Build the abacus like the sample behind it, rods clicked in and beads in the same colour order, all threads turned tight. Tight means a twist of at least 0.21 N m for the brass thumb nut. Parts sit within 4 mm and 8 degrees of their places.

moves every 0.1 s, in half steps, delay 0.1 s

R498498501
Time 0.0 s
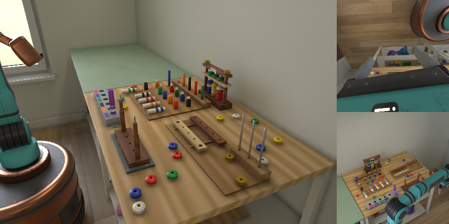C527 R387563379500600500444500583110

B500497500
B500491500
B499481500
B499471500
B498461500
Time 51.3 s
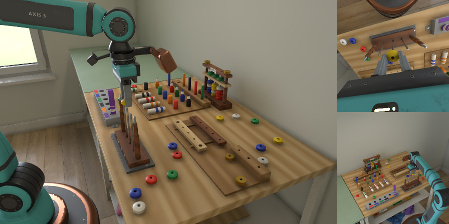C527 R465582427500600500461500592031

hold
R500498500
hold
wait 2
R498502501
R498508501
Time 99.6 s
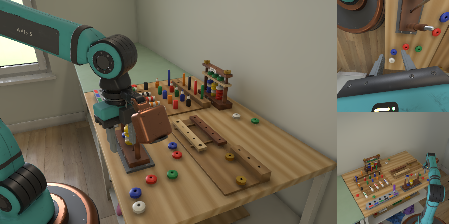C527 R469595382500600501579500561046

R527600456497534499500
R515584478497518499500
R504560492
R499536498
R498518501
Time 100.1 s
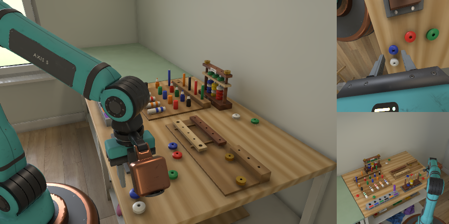C527 R475614374500600500590500543046

R498506501
hold
hold
R500508500
R502518499
R502530499
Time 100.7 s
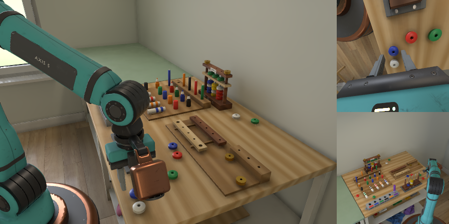C527 R475616374500600500590500543046

R500534500
R497532499
R497526499
R498516501
R498508501
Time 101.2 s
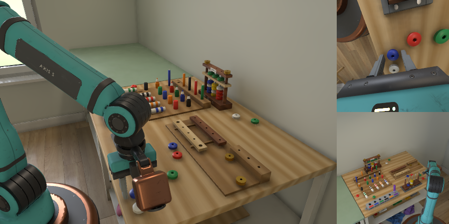C527 R475623374500600500590500543046

hold
hold
R498498501500502500460
R498498501500502500460
R498498501500500500462
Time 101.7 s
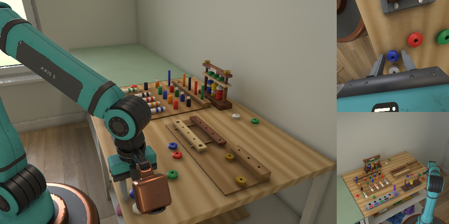C527 R475624374500600500590500543038

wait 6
R496498501
hold
hold
R498484501
R497464503
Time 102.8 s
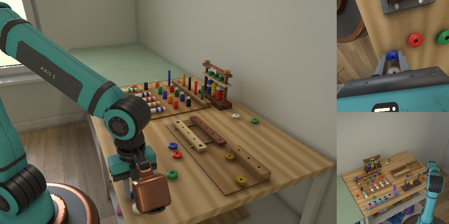C527 R475624374500600500590500543029

R489432512500492500500
R480404526500480500500
R465388551500458500500
R450384575500440500500
R442394599502426499500
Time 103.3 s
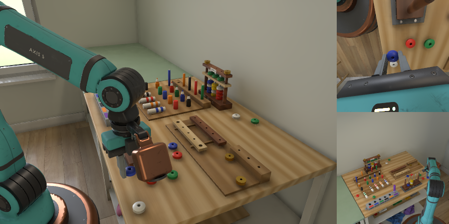C527 R471607380500600499582500557029

R443404614502418499500
R451414626502412499500
R460418633503408501500
R472422637503408501500
R483428638503408501500
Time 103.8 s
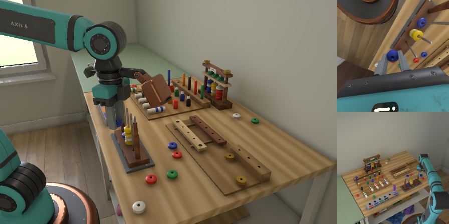C527 R460586407500600499529501596029

R494442634503410501500
R504460624503418501500
R509490597503436501500
R509518569503456501500
R504532537503476501500
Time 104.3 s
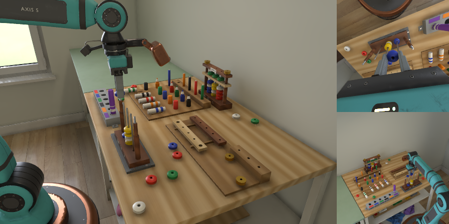C527 R460577434500600499468501595029

R502530516
R499518503
hold
hold
hold
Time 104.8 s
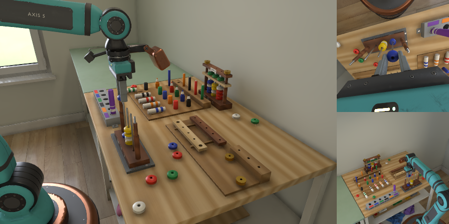C527 R460582437500600500461500592029

hold
hold
R499498498
hold
hold
R499498498
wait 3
R497504499
R497508499
R497512499
R500514500
R500516500
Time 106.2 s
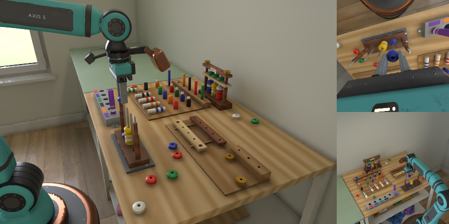C527 R460584437500600500461500592029

R500518500
R497524499
R497532499
R497542499
R497552499
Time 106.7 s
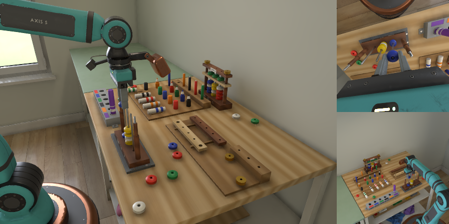C527 R460589437500600500461500592029

R497556499
R499552498
R500540500
R498526501500500500510
R498514501502500499509
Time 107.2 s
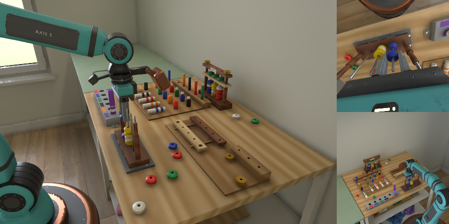C527 R461600437500600500461500592029

R497504499
hold
hold
hold
R499484498
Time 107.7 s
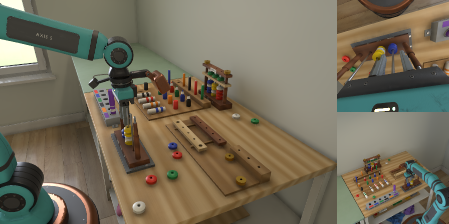C527 R460602437500600501461499592038

R499464498
R497430499
R497406499
R499392496
R497398486
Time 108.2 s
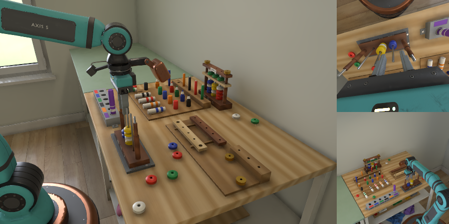C527 R460590436500600501461499592038

R494428458
R491466427
R493504396
R497528382498500501508
R502540374
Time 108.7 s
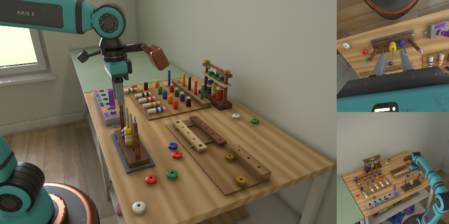C527 R460580423500600501461499592038

R508544372
R516544371
R523546373
R533544376
R538546378
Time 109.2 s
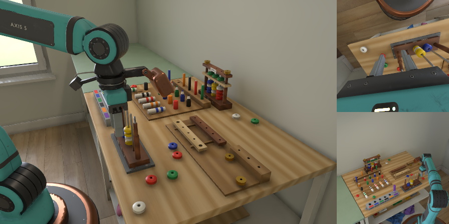C527 R463589395500600501461499592046

R545548380
R548554385
R552562395
R550572408
R538576434
